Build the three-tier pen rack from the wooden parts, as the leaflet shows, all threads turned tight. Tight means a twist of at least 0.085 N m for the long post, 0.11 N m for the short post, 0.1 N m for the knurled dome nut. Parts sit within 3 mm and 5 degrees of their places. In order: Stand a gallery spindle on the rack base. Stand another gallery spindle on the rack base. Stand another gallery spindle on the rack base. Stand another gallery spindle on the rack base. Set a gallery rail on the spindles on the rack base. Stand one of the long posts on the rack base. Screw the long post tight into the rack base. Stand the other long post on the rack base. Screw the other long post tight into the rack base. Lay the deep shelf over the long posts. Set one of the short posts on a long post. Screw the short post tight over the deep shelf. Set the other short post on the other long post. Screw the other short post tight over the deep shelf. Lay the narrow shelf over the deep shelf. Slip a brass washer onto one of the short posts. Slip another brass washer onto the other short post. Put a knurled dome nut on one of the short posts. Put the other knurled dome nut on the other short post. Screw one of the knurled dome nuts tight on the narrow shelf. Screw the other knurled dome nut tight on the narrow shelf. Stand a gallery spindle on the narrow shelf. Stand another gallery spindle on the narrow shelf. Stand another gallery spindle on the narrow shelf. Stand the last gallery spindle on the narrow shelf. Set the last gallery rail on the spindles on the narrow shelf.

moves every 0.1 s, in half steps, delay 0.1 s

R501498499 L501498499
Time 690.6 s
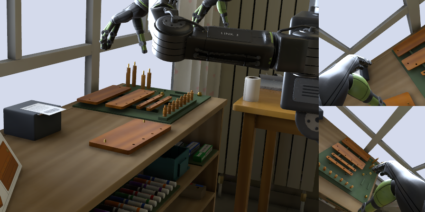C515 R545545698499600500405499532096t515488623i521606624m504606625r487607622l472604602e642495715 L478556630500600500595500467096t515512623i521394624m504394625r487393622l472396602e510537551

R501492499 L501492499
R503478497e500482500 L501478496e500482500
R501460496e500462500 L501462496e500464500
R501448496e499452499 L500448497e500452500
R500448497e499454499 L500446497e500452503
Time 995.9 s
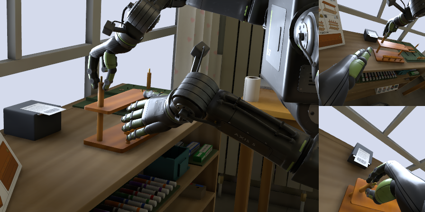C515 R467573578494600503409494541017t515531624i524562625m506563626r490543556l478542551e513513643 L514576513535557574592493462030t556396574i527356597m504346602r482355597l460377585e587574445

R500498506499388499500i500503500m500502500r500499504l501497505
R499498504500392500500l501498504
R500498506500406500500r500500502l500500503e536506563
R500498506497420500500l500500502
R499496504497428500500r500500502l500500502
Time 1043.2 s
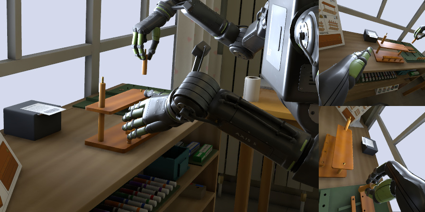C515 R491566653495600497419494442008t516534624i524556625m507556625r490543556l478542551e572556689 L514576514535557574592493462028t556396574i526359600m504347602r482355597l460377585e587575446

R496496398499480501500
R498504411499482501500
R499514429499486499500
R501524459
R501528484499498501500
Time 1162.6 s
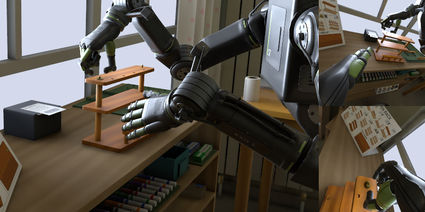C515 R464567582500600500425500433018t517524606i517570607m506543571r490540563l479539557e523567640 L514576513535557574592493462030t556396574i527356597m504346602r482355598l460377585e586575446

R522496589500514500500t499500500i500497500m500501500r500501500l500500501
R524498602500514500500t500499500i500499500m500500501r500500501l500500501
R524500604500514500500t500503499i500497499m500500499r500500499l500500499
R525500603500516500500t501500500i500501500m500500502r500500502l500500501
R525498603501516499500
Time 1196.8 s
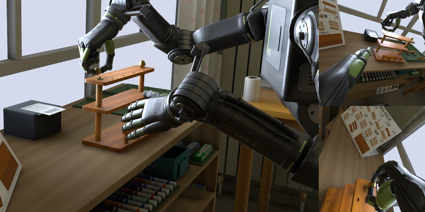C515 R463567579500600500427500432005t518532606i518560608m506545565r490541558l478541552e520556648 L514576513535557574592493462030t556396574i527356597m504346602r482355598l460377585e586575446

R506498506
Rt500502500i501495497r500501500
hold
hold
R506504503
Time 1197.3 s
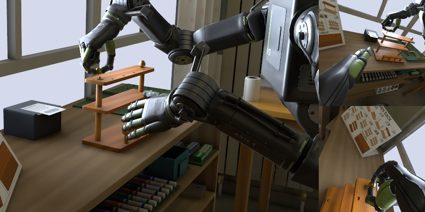C515 R463567579500600500427500432005t518532607i518560608m506545565r490542558l478541552e521556648 L514576513535557574592493462030t556396574i527356597m504346602r482355598l460377585e586575446

R510508504
R507506504
R504502504
R503502503
R501502501
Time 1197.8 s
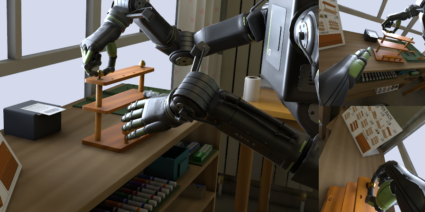C515 R464569579500600500427499432005t518532607i518560608m506545565r490542558l478541552e522558649 L514576513535557574592493462030t556396574i527356597m504346602r482355598l460377585e586575446

R501502501
R503502503
hold
R503500503
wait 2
Rt500501499i500498499
Rt500499500i500499500
Rt500498500i500502500
Rt500495500i500504500
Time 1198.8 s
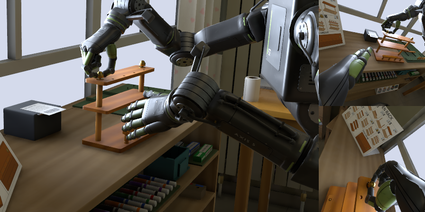C515 R464570579500600500427500432007t518530607i518561608m506545565r490542558l478541552e522558649 L514576513535557574592493462030t556396574i527356597m504346602r482355598l460377585e586575446

Rt499491501i499510500m500499502r500500502l500500502
Rt500493501i499510500m500499505r500500503l501498503
Rt500497499i499506500m500499507r500499504l500499505
Rt500500499m500500506r500500504
R501496501m500500504r500500502l500500503
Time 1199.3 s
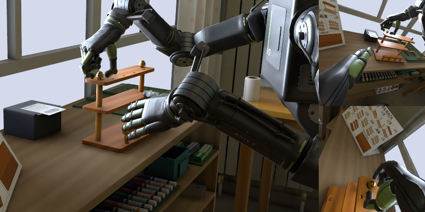C515 R464570579500600500426500432019t517523607i517571608m506543571r490542562l478539557e522558649 L514576513535557574592493462030t556396574i527356597m504346602r482355598l460377585e586575446

R501492501r500500502
R501484501m500500502r500500502l500500502
R501476501m500500501l500500501
R503472503r500499501
R503470503r500499501
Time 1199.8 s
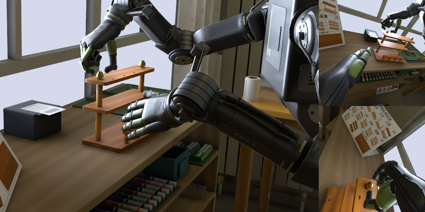C515 R464565579500600500427500432018t517523607i517571608m506543574r490541565l478539559e521556649 L514576513535557574592493462030t556396574i527356597m504346602r482355598l460377585e586575446

R501474501
R501486501r500499501
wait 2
Rt500500501i500501502m500500501
Rt501495508i500508511m500501512
Rt502482516i501521517m499513534
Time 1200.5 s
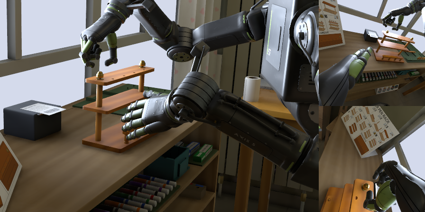C515 R464563579500600500427500432020t517523609i517573611m506543577r490540566l478539559e520554648 L514576513535557574592493462030t556396574i527356597m504346602r482355598l460377585e586575446

Rt499472516i505530514m499544547
Rt500471508m500558538
Rt498481501i506510500m501549517
Rt498491498i503504499m501525502
Rm501510499
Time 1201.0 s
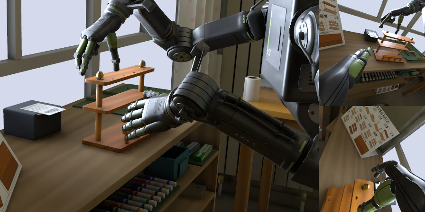C515 R464563579500600500427500432096t517490624i523602625m506601626r490540566l478539559e520554648 L514576513535557574592493462030t556396574i527356597m504346602r482355598l460377585e586575446

hold
R501498501500498500500t499505501i500496501m500496500
R501494501500470500500t499517501i500488501m500488500
R503490500500432500500t500517501i500487500m500488500
R501486501500412500500t500514500i500489499m500488500
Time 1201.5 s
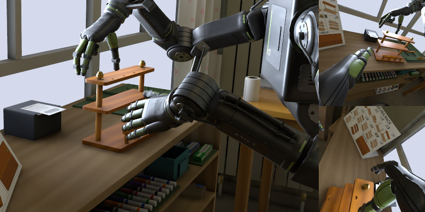C515 R464562579500600500445500417078t515502624i523594626m506596625r490540566l478539559e519553648 L514576513535557574592493462030t556396574i527356597m504346602r482355598l460377585e586575446

R501486501499408499500t500513500i500489500m500488500
R501484501499406499500t500515500i500487500m500488500
R504486501500406500500t500515500i500487500m500488500
R504486501500406500500t500512500i500488500m500488500
R503486500500410500500i500489500m500488500e470428437
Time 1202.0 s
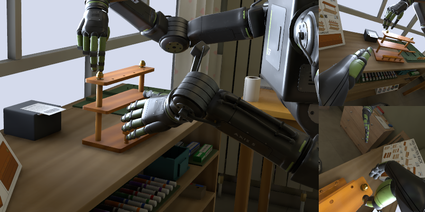C515 R465559579500600500519500402044t515520624i523578625m506580625r490540566l478539559e512542636 L514576513535557574592493462030t556396574i527356597m504346602r482355598l460377585e586575446

R503488500499438501500t500501500i500496500m500495500e483440463
R501492504499476501500t500501500i500496500m500495500
R503498506500496500500i500499500m500499500l501500500
Rm500498500
R501500501t500503500i500499500m500498500
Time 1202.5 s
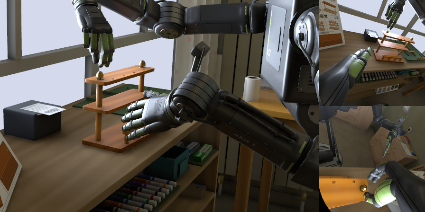C515 R465558579500600500553500415030t515524624i523570625m506570625r490540566l479539559e509534631 L514576513535557574592493462030t556396574i527356597m504346602r482355598l460377585e586575446

R501512501t500501500m500499500
R504528504t500505499i500497500m500497499r500500499e502506513
R504534507t500499500i500499500m500499500r499500500e504508518
R504528507
R503518503r500500501
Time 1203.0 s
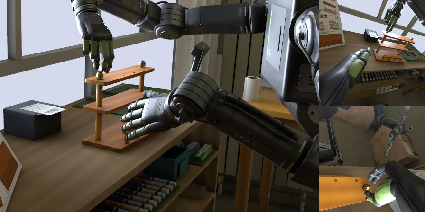C515 R465563580500600501553500415026t515527624i523567625m506568625r490540566l479539559e510537634 L514576513535557574592493462030t556396574i527356597m504346602r482355598l460377585e586575446

hold
R501500501
Rt500503500i500497500m500496500
Rt500505500i500495500m500495500
Rm500495500
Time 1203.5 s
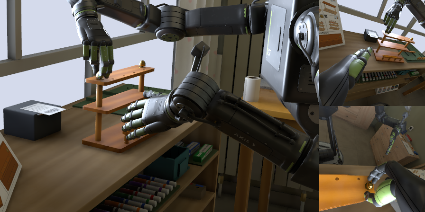C515 R465565580500600500553500415025t515526624i523567625m506566625r490540566l479539559e510537634 L514576513535557574592493462030t556396574i527356597m504346602r482355598l460377585e586575446

Rt500504500i500495500m500495500
Rt500504500i500495500m500499500
Rt500504500i500495500
Rt500504500i500500499
Rt500504500i500501500
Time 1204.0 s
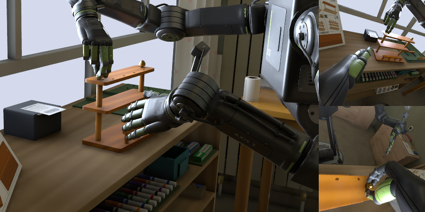C515 R465565579500600500553500415014t515533624i524561626m506563626r490540566l479539559e510537634 L514576513535557574592493462030t556396574i527356597m504346602r482355598l460377585e586575446

Rt500504500
Rt500504500
Rt500502499i500498499m500498499
Rt500505498i499495498m500495498r500500498l500500499
Rt501509496i499494498m500493497r500500497l500500497
Rt501510497
Rt501510497r500500497
Rr500500497l501501498
Rl501501498
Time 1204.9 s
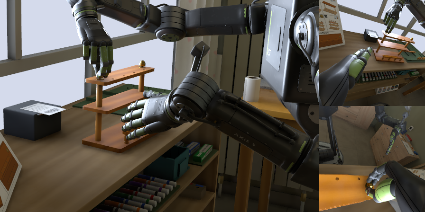C515 R465565580500600500553500415010t515537624i524561625m506563625r490540562l479540556e510537634 L514576513535557574592493462030t556396574i527356597m504346602r482355598l460377585e586575446

Rr500500497l501501498
Rr500500497l500500498
R503498500500502500500
R504498501500540500500r500501497l500500498
R506500503501586501500
R507498504500608503500t500508497i499497499m500496499l500501498
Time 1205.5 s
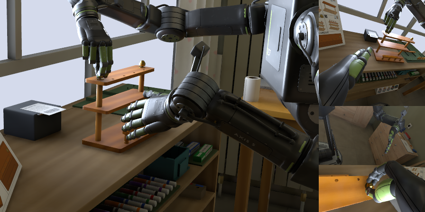C515 R465565580500600501525501403010t516537624i524560625m506562625r491541557l479540552e513542642 L514576513535557574592493462030t556396574i527356597m504346602r482355598l460377585e586575446

R506498503499610501500t500509497i499496499r499501499
R506500500499610501500t501509497m500494498
R506500500500610500500r499502499l500501500
R504500499500608500500m499493497e510510513
R503500500500610500500
